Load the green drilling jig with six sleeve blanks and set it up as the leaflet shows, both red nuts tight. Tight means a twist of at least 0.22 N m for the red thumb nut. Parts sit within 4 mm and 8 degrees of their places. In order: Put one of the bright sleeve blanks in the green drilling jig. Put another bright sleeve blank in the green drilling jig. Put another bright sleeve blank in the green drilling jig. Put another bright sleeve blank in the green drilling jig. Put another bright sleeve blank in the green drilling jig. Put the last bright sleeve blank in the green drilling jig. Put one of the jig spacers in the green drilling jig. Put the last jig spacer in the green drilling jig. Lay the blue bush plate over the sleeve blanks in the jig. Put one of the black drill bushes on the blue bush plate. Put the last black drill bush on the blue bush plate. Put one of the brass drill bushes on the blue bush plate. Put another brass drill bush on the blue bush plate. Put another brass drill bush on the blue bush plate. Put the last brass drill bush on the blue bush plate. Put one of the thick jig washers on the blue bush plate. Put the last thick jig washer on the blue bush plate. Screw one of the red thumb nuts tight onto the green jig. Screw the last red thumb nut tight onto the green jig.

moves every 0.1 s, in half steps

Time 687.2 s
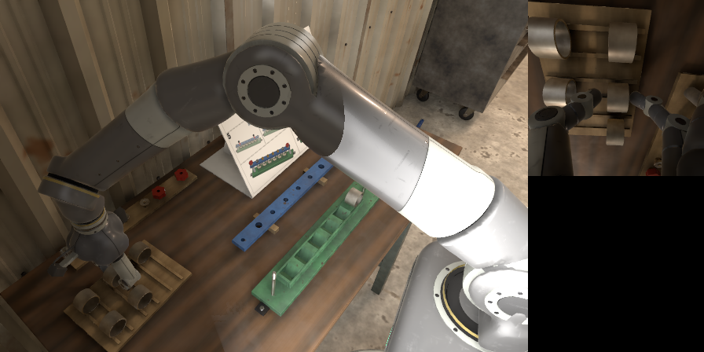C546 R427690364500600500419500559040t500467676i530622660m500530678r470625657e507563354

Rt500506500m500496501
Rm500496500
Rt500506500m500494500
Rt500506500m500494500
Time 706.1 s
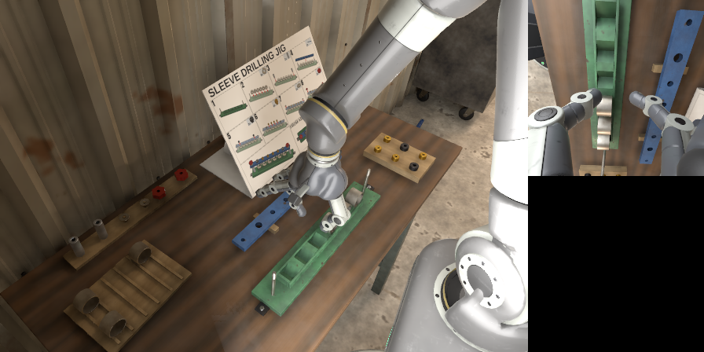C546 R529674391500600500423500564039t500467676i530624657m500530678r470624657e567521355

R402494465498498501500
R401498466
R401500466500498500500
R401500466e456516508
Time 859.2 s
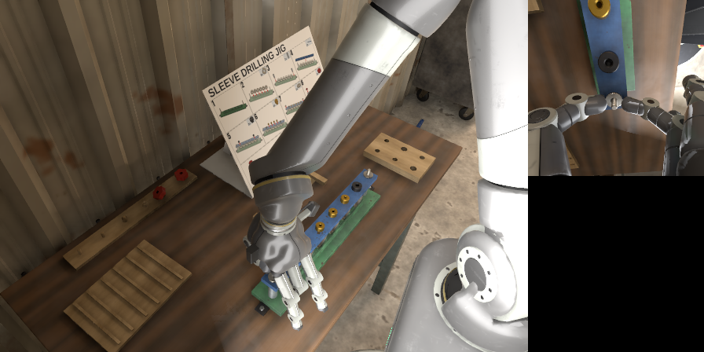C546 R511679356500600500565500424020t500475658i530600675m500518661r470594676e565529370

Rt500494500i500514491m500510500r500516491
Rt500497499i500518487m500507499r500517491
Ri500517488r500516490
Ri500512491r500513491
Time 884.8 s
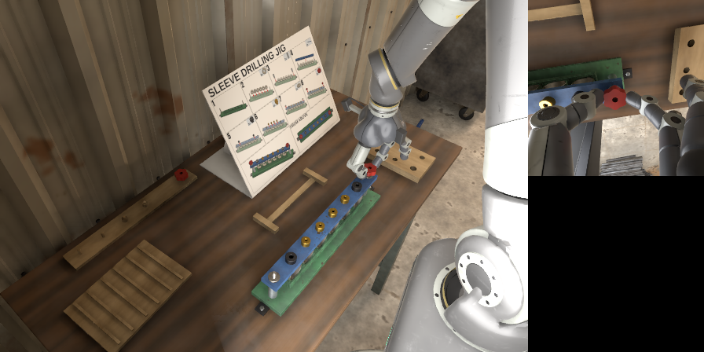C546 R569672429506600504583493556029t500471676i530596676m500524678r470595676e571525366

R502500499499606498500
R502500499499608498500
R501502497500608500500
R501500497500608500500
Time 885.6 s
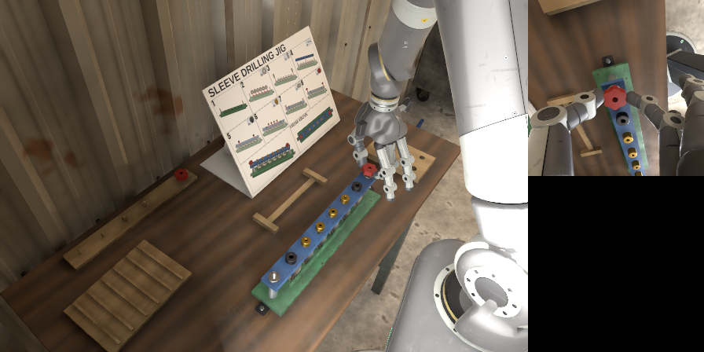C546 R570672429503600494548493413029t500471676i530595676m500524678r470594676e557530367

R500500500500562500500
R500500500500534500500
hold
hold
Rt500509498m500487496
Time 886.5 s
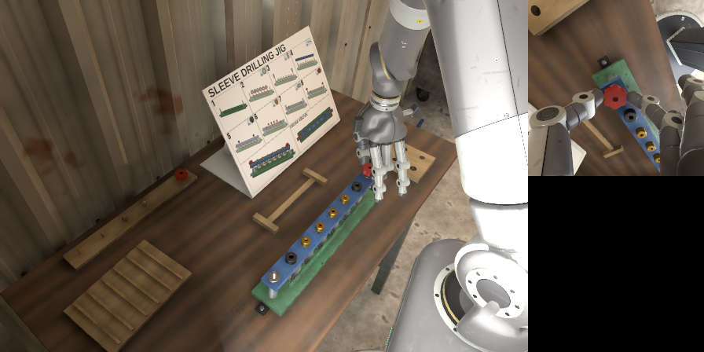C546 R570672429502600493534493406033t500470676i530595676m500526678r470594676e554531367

R500496500500452500500t500496500m500503500
R502496499500422500500
R500496500500398500500t500499500i500512493m500503500r500513494e535486496
R500498500500388500500i500517491r500517491
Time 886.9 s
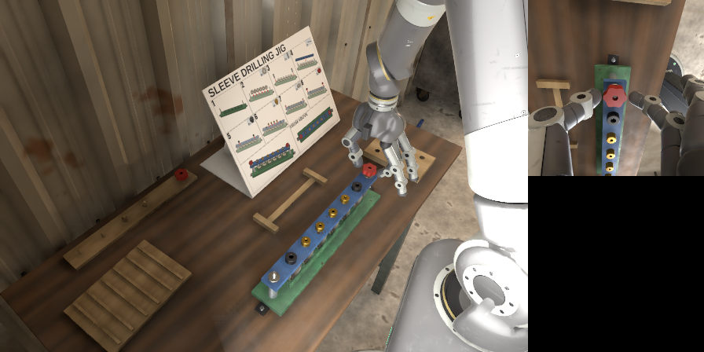C546 R570671429506600496584493447039t500467676i530600674m500529678r470600674e559528366

R502500499500386500500i500521487r500517490
R499500498500388500500i500516489r500515490
R499498498498388501500i500510492r500514489
R500498500498390501500i500509493r500511491
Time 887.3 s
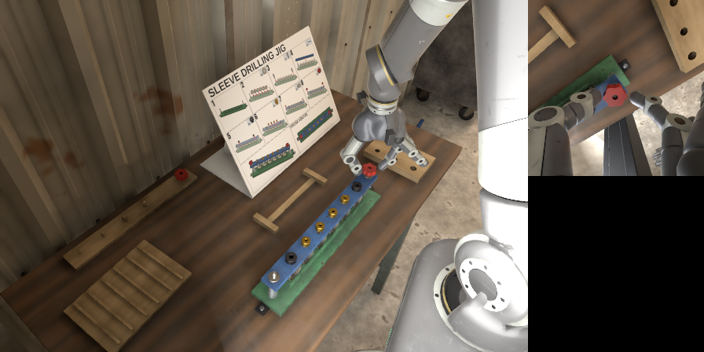C546 R570671429507600502595493532040t500467676i530619662m500530678r470620661e566526365

R501500502500392500500i500506495
R500500500500394500500
R499500498500398500500
R502500499498400501500i500501499e545496501
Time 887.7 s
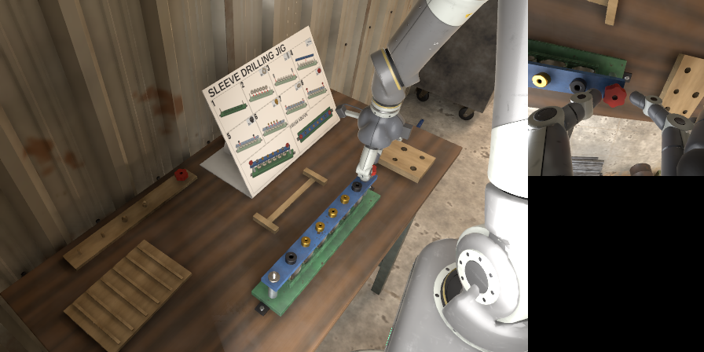C546 R569671429504600506550492586040t500467676i530624658m500530678r470619662e574524365

R502500499498400501500
R501500502500402500500
R500500500500402500500
R499500498498404501500
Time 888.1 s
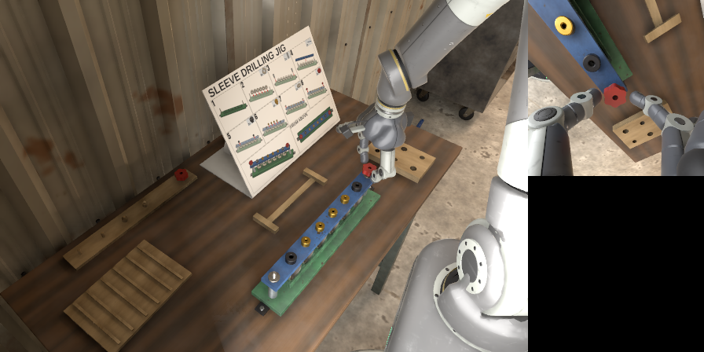C546 R569672429499600507465493594040t500467676i530625657m500530678r470619662e583524365

R500500500498402501500
R501500502498402501500
R500500500498402501500e548508511
R500500500498402501500
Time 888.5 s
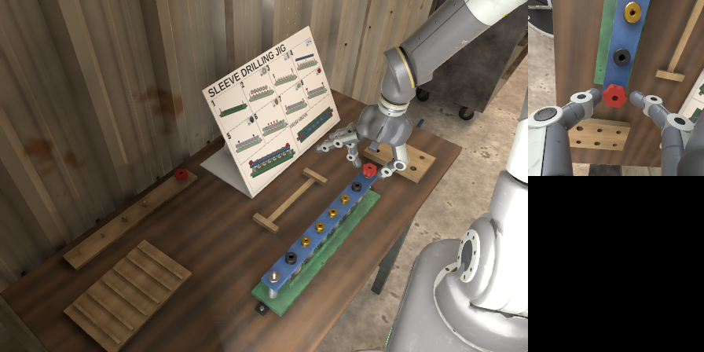C546 R569671428494600503410494543040t500467676i530625657m500530678r470619662e592525367

R503500501501402502500
R500500500499400503500
R500500500498398501500
R500500500500394500500
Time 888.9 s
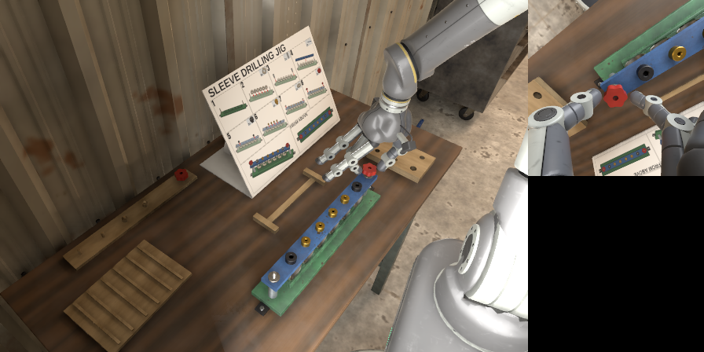C546 R569671428493600498406493465040t500467676i530625657m500530678r470619662e601528370

R500500500500392500500
R500502500500390500500
R500504500500388500500
R500504500500388500500
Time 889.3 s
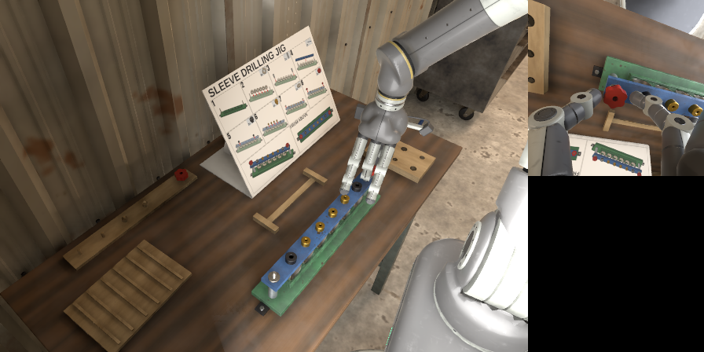C546 R570672428497600493466493406040t500467676i530625657m500530678r470619662e607532374

R498504501500396500500e526520517
R498504501500418500500
R500504500500446500500
R499500498500476500500
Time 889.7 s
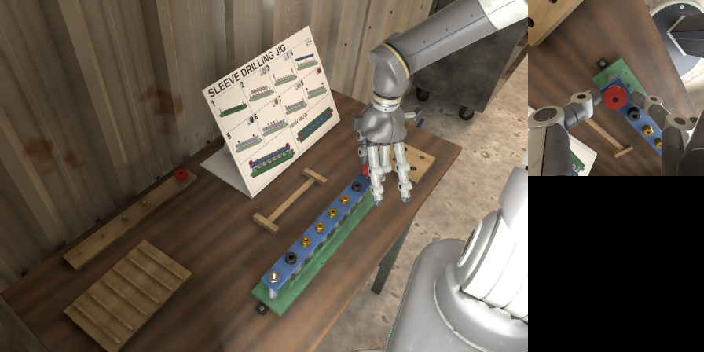C546 R569673428501600493521493402040t500467676i530625657m500530678r470619662e612535376

R499500498499494498500
hold
R500500500500502500500
Rt500505500m500494500r500505495
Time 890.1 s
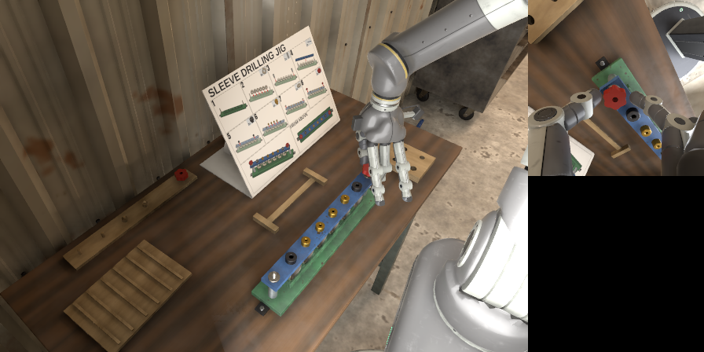C546 R570673428502600493521493403040t500467676i530625657m500530678r470619662e611535377

R500498500500502500500
R500498500500506500500t500505500m500494500
R500500500500510500500t500499500m500494500
R500500500500514500500t500501500m500497499
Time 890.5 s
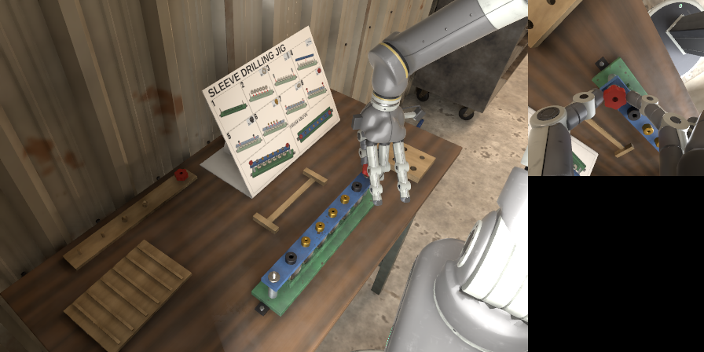C546 R570672428501600493516492402032t500470676i530625657m500525679r470619662e611535376

R500498500500524500500t500506498i500497503m500491497r500504497
R500500500500538500500t500511497i500493506m500486495r500499500
R500500500500556500500t500513496m500483493r500495504
R500498500500576500500i500492506m500483494r500492506
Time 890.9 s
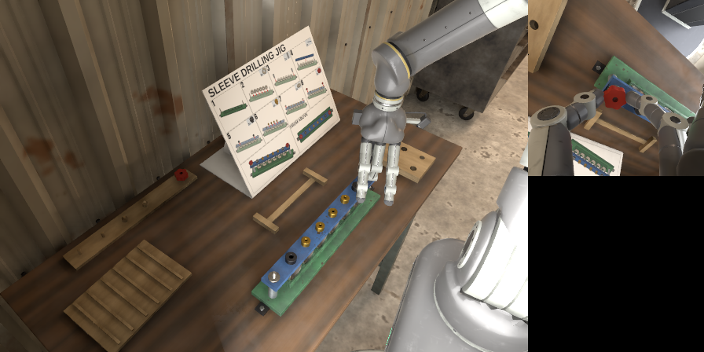C546 R570672428499600492479492402028t500472676i530619662m500523678r470617663e610534376

R500500500502592499500i500492506m500482494r500492506
R500500500502602499500i500492506r500492506
R500498500500608500500i500492505r500492505
R500498500500608500500i500492505r500492505
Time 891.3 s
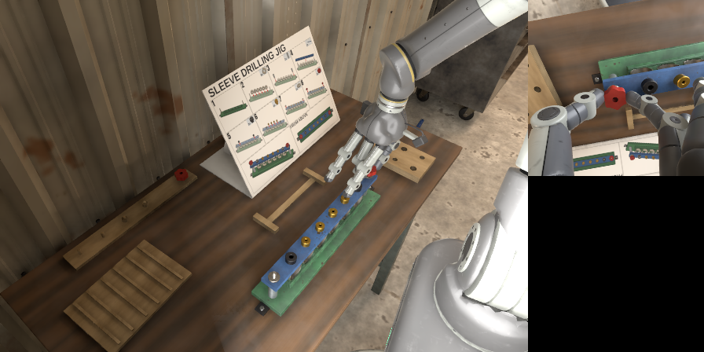C546 R569673428494600496415493447028t500472675i530609669m500523678r470608670e604530373

R500498500500608500500i500492505r500496503
R500500500502606499500i500492505r500495503e472484484
R500500500502604499500i500492504r500497502
R500498500500602500500i500495502r500502499
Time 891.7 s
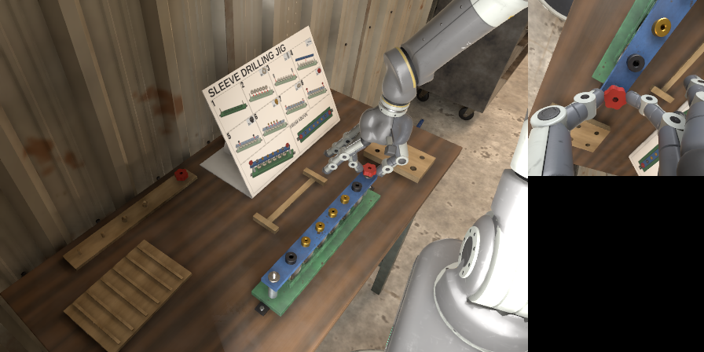C546 R569673428493600502404493527028t500472675i530600674m500523678r470599676e597527369

R500500500500600500500
R501500502500600500500i500496501
R502498499500598500500
R502500499502598499500
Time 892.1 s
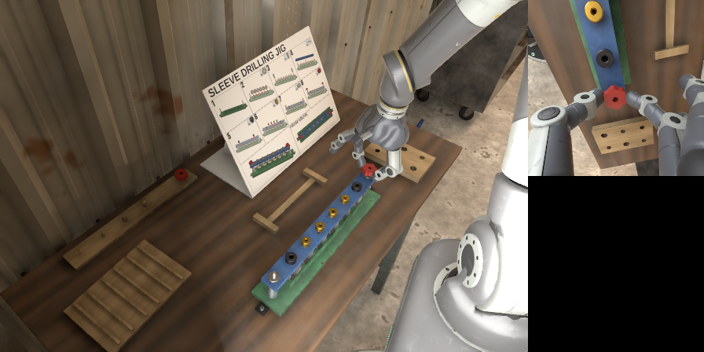C546 R569673429496600506450493586028t500472675i530595676m500523678r470606672e588525367

R502500499501598497500
R502498499499598498500
R502500499500598500500
R502500499500598500500
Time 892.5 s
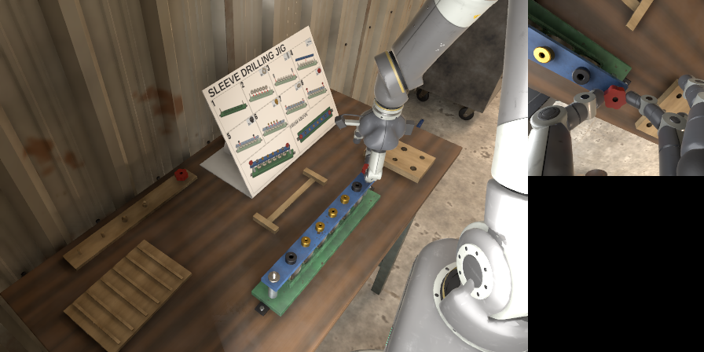C546 R569673429501600507515493599028t500472675i530595676m500523678r470606672e578524366

R502500499500598500500
R502500499499600498500e466504502
R502500499499602498500
R502500499502606499500
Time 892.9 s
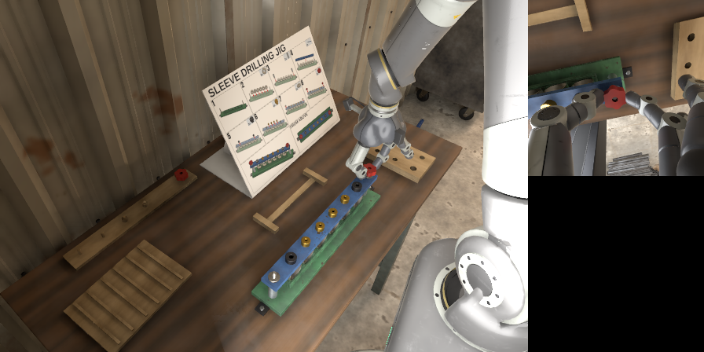C546 R569673429506600503586493550028t500472675i530595676m500523678r470606672e570525366

R501500497502606499500
R501500497500606500500
R501500497499608498500
R501500497499608498500
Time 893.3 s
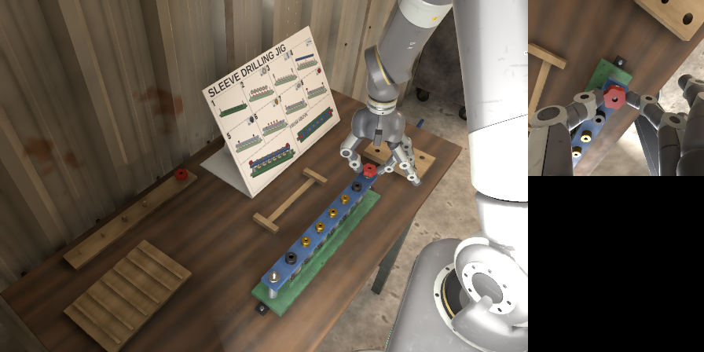C546 R570673429507600497595492469028t500471676i530595676m500523678r470606672e561528366

R501500497500608500500e475512505
R501500497500608500500
R499500498500600500500
R499500498500578500500
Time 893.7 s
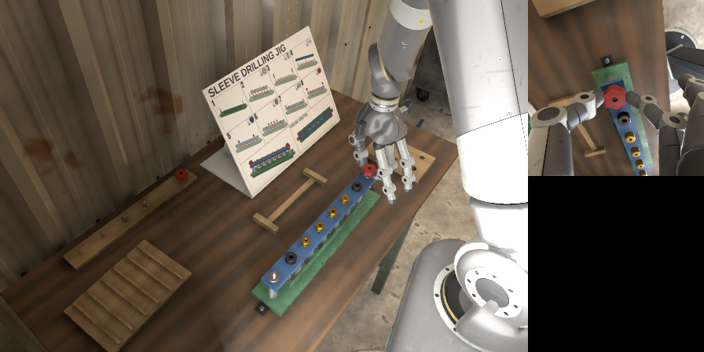C546 R570673428503600493545493411028t500471676i530595676m500523678r470606672e555531367

R499500498500552500500
R500500500500526500500
hold
hold
Rt500508498m500489496r500501499
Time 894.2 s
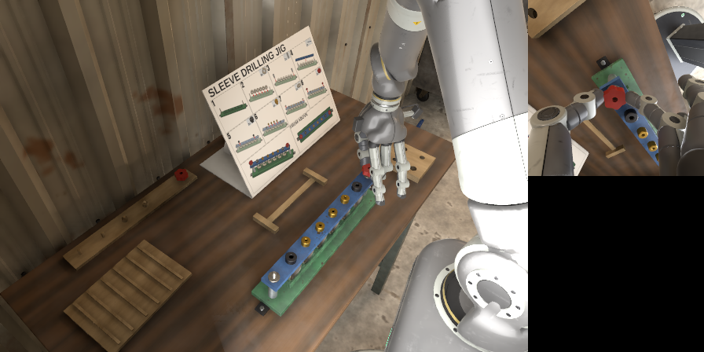C546 R570673428502600493528493404028t500471676i530595676m500523678r470606672e553531368

R499498498t500502499m500497499r500501500
R499496498500498500500t500499500m500501500
R500496500500492500500t500498500m500502500
R500496500500474500500t500497500m500503500r500501499
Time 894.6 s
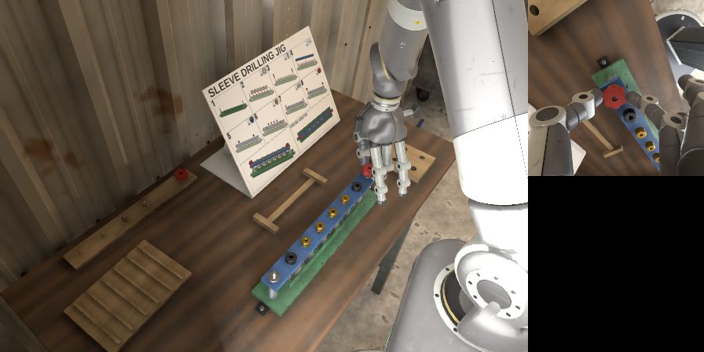C546 R570672428502600493534493406032t500469676i530595676m500525678r470606671e553531367

R500496500500450500500t500496500m500504500
R500496500500422500500i500502499m500504500r500501500e526488496
R500498500500398500500t500498500i500507497m500504500r500505497
R500498500500388500500t500501500i500518490r500511492
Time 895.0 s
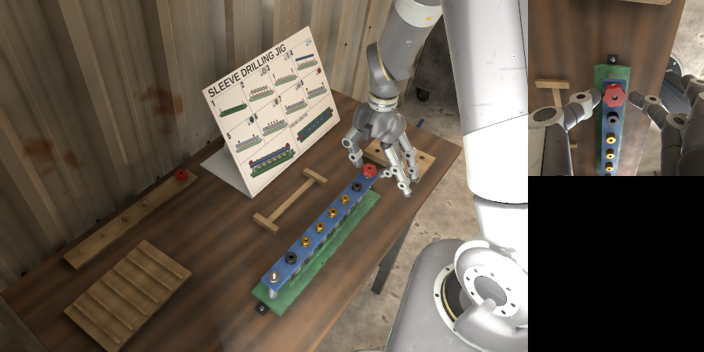C546 R570672428506600496584493447040t500466676i530598674m500529678r470609670e558529367

R500498500500386500500i500518490r500511492
R500498500500388500500t500501500i500516490r500510492
R500500500500388500500i500512492r500509492
R500500500500390500500i500510492r500506495
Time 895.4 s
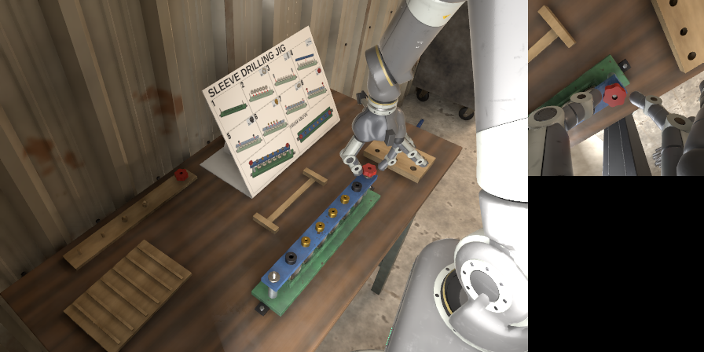C546 R570672429507600502594492532040t500467676i530618662m500530678r470618663e565526365

R500500500498392501500i500508494r500505496e545490497
R501500497498396501500r500503497
R502498499500398500500r500504496
R500500500500398500500
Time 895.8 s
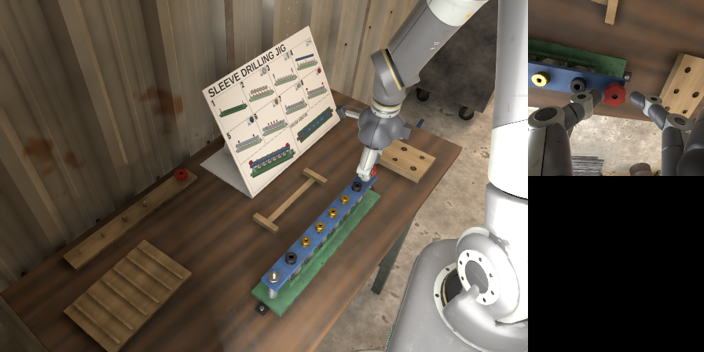C546 R570672428504600507540492591040t500467676i530625657m500530678r470623659e574524364

R500500500498402501500
R501500502498404501500
R500500500498402501500
R500500500498402501500
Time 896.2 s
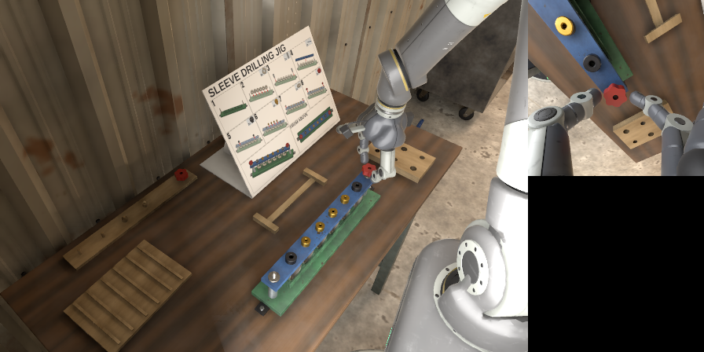C546 R569672429499600507465493594040t500467676i530624657m500530678r470625657e582524365

R500500500499402503500e549502508
R500500500499402503500
R503500501500402500500
R500500500500402500500
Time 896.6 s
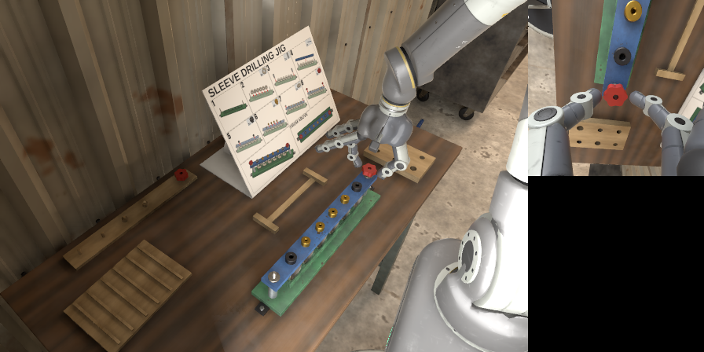C546 R569672429494600503410493543040t500467676i530624657m500530678r470625657e591525367

R500500500498402501500
R500500500498400501500
R501500502500396500500
R500500500500396500500e540516516
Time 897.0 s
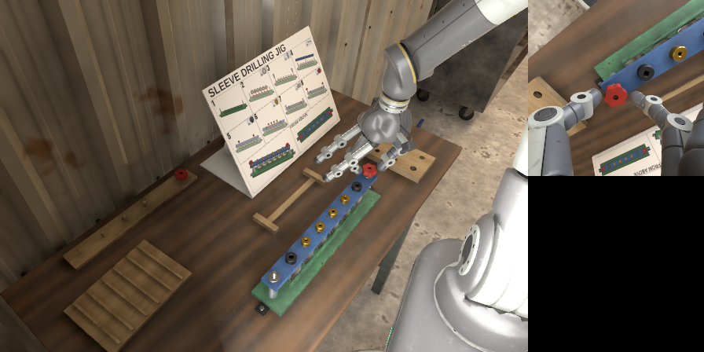C546 R569672428494600498406493465040t500467676i530624657m500530678r470625657e599528370

R500502500500394500500
R501504502498390501500
R498504501498388501500
R498502501500388500500
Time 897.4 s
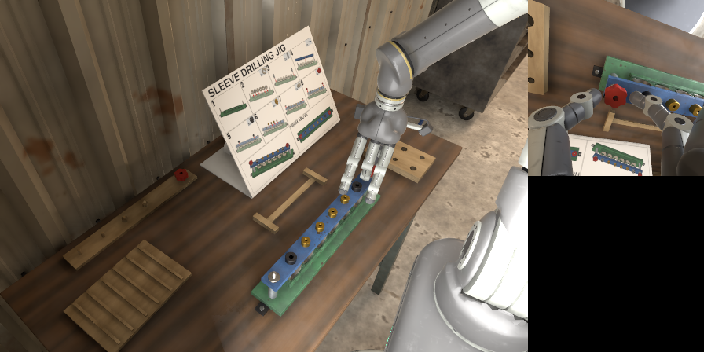C546 R569672429497600493466493406040t500467676i530624657m500530678r470625657e607532374

R500502500500396500500
R500504500500418500500
R500504500500446500500
R500502500500476500500
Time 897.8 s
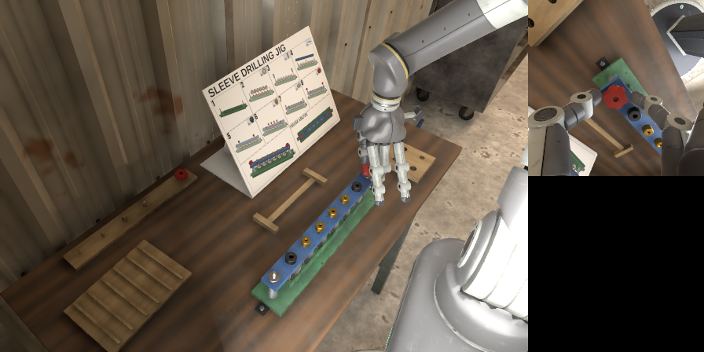C546 R570673429501600493521493402040t500467676i530624657m500530678r470625657e610534376

hold
R499500498500500500500
hold
R500498500500502500500t500505500m500494500
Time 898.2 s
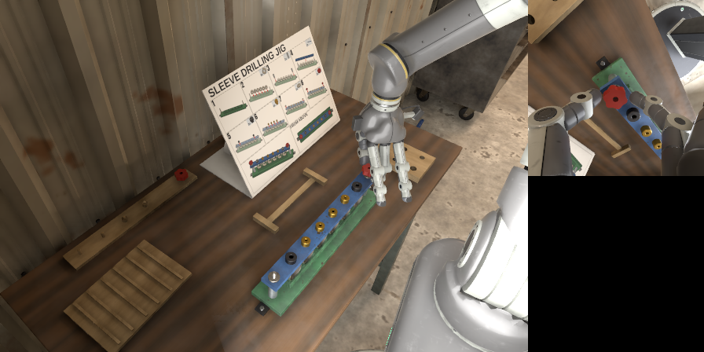C546 R569673428501600493521493403040t500467676i530624657m500530678r470625657e610535376

R502498499500504500500
R502498499500506500500t500505500
R500500500500508500500t500501500m500494500
R500500500500514500500m500498500
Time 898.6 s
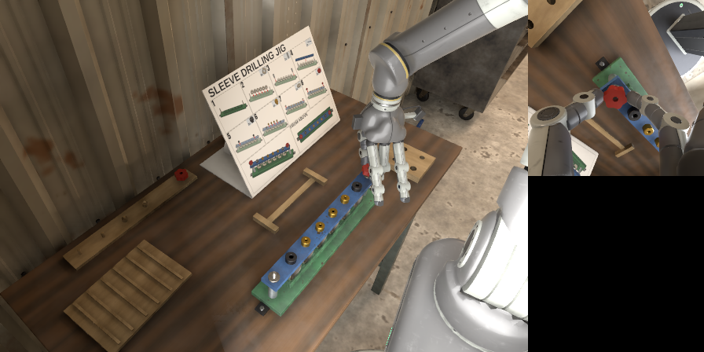C546 R570673428501600493516493402031t500470676i530624657m500525679r470625657e610534376

R500500500500526500500t500504499m500493498r500498502
R500500500500538500500t500509497i500496503m500487495r500494505
R500500500500556500500t500513496i500492507m500482493r500493506
R500500500500574500500r500492506e490492492
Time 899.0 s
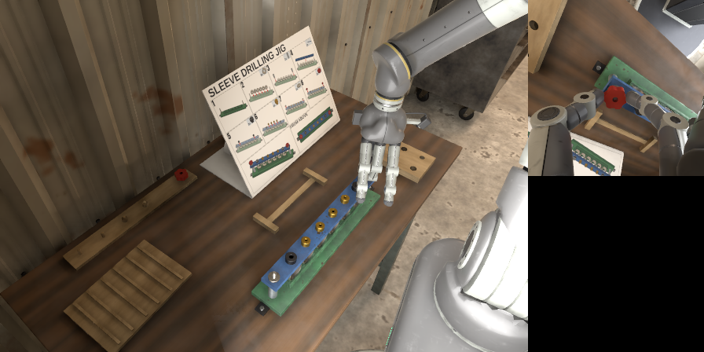C546 R570673428498600493479493403029t500472675i530620661m500524678r470619661e609533375

R500498500500592500500i500492506m500482494r500492506
R500498500500604500500i500492506r500492506
R500500500502608499500i500492506r500492505
R500500500502608499500i500492505r500492505
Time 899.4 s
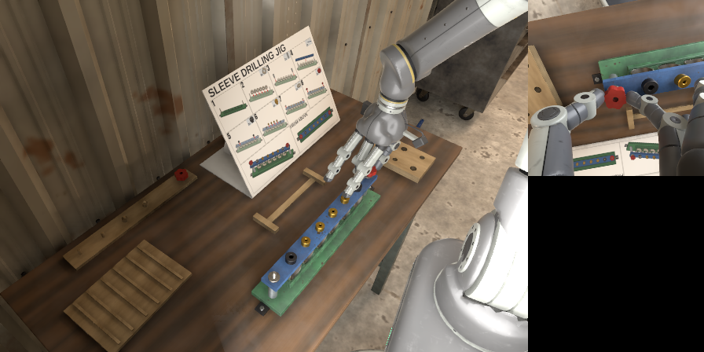C546 R569673428494600496421493439028t500472675i530612667m500524678r470611667e603530373

R500498500500606500500i500493504r500492505
R501498502500606500500i500497502r500492505
R501500502500606500500i500495503r500492505
R501500502500602500500i500494503r500491504
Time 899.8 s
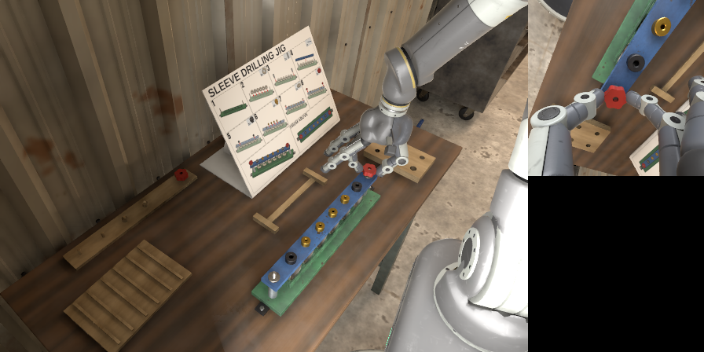C546 R569673428493600501402493518028t500472675i530606671m500524678r470602673e595527369

R501500502500600500500i500497502
R501498502502598499500i500498501r500495502e466492490
R501498502501598497500i500498501
R503500501500598500500i500499500
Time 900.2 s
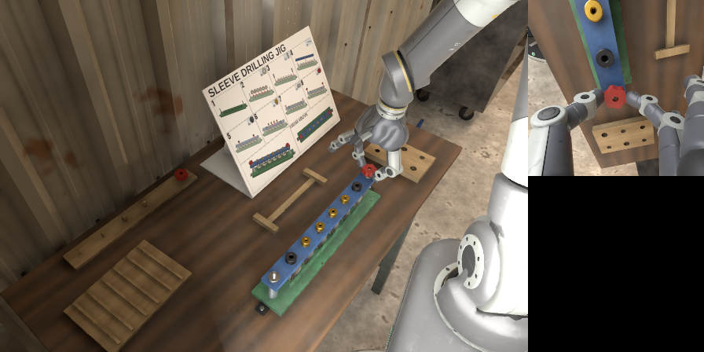C546 R569673429497600506450493587028t500472675i530600674m500524678r470595676e587525367

R503500501500598500500i500499500
R503500501500598500500i500498500
R503500501499598498500
R503500501501596497500i500496502
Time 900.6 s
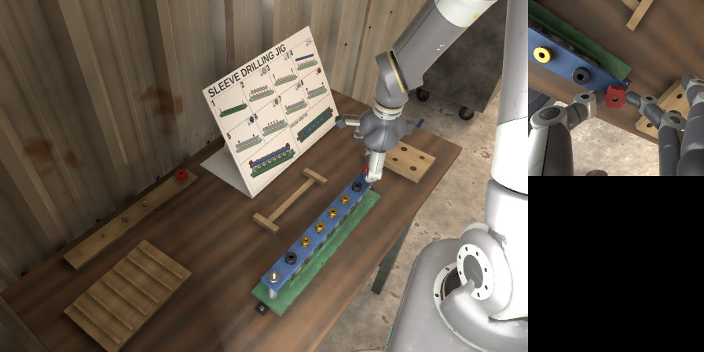C546 R569673429502600506525493597028t500471676i530598675m500523678r470595676e578524366

R502500499501598497500
R502500499500604500500
R502500499500608500500
R502500499499608498500e466508502
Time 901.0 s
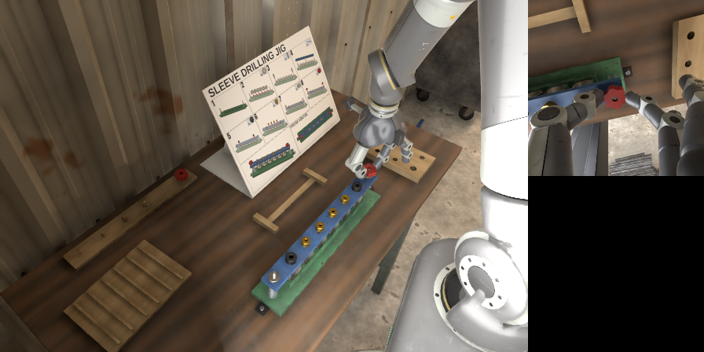C546 R569673429506600503587493548028t500471676i530596676m500523678r470595676e568526366

R502500499499606498500
R502500499500608500500
R502500499502608499500
R501500497501606497500
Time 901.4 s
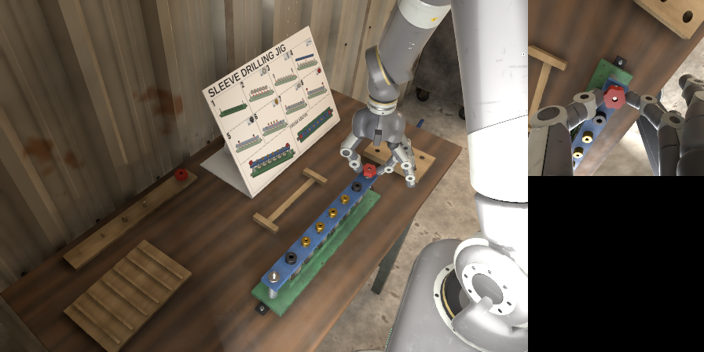C546 R570673429507600498594493467028t500471676i530596676m500523678r470595676e561528367

R501500497499606498500
R502500499500608500500
R500500500500600500500e477510504
R500500500500576500500
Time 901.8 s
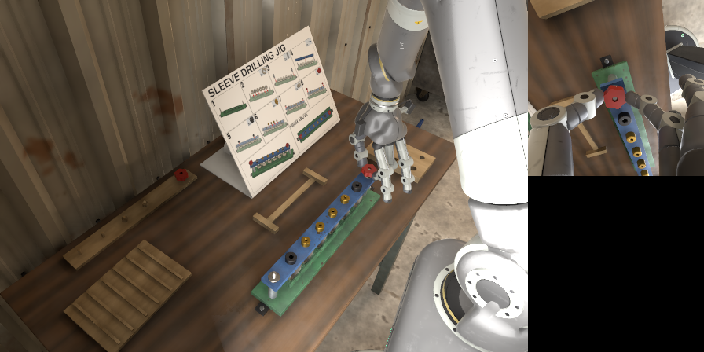C546 R570673428503600493543493410028t500471676i530596676m500523678r470595676e554531368

R500500500500550500500
R500500500500522500500
hold
hold
R500498500t500507498i500499500m500489496
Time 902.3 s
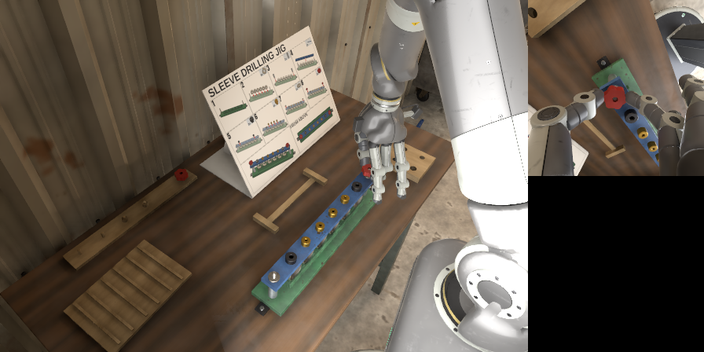C546 R570673428501600493529493404028t500471676i530596676m500523678r470595676e552532368

Rt500501500i500499500m500498500
R500498500500498500500t500499500i500501500m500501500
R500496500500492500500t500497500i500501500m500502500
R500496500500474500500t500496500m500503500
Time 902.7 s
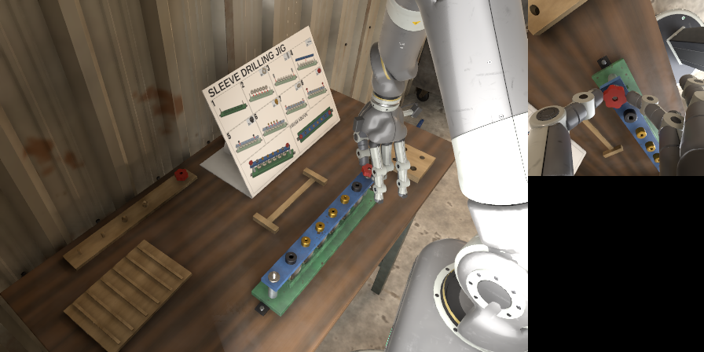C546 R570672428502600493534493406033t500469676i530596676m500526679r470595676e553531367

R500496500500452500500t500496500m500504500
R499498498500422500500t500498500
R499498498500398500500t500500499i500514492m500504500r500514493
R500498500500390500500t500501500i500520487r500520489
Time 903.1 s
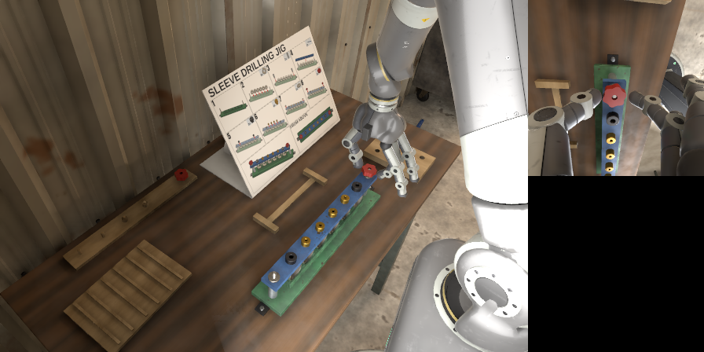C546 R570672428506600496584493446039t500467676i530602673m500530679r470601673e557529366

R500498500500388500500i500520487r500522486
R500500500500388500500i500516489r500516489e539484495
R500500500500388500500i500510493r500512491
R502500499500388500500i500507494
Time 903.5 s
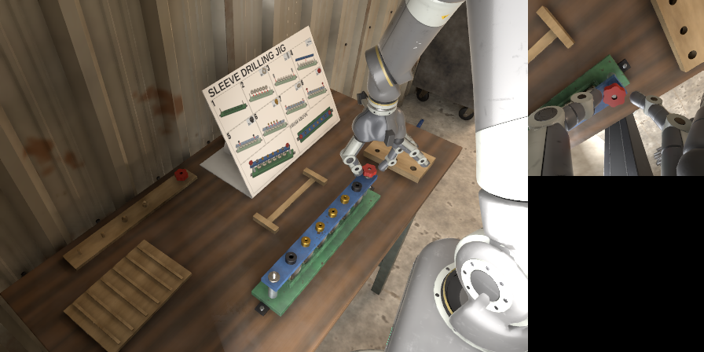C546 R570672429508600501598492520040t500467676i530621660m500531679r470621660e565526366

R499498498500390500500r500504497
R499498498500394500500i500502498
R500500500500396500500i500503497
R502502499498400501500i500503497r500502498
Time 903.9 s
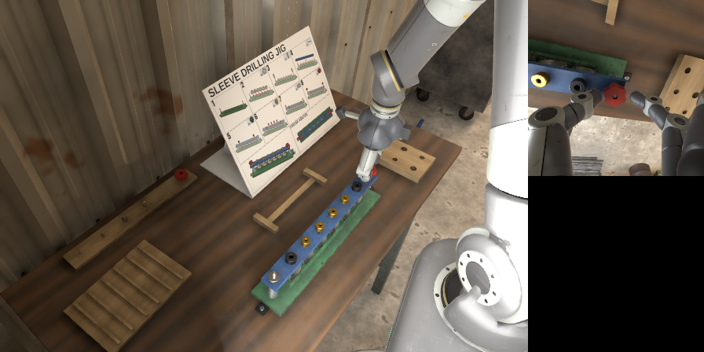C546 R569672428504600507540492591040t500467676i530621661m500531679r470623659e573524364

R500502500498402501500i500505496r500502498
R500502500499404503500
R500502500499404503500i500505496
R503502501500408500500i500504496r500503497e546504507
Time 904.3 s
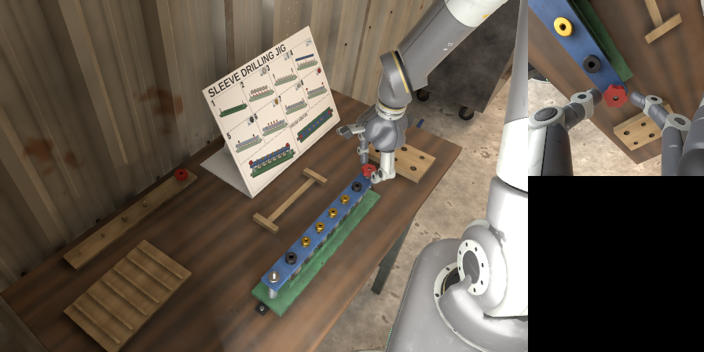C546 R569672428498600507467493594040t500467676i530624658m500531679r470623659e582524366

R501502502500426500500i500502498r500503497
R500502500498450501500
R499502498500474500500
hold
